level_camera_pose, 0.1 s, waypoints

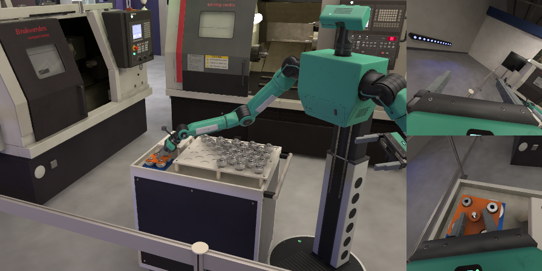R -265 909 1862, -71 71 -4, -6 0 100, 39. L 510 472 982, -99 7 -13, -15 -31 94, 110. Base. Camera 973, 0 39 92, 100 0 0
R434727715429571496494500600039 L627618495401507487485469594110 B500500500

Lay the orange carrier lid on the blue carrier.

R434716717429571496494500600040 L627618496
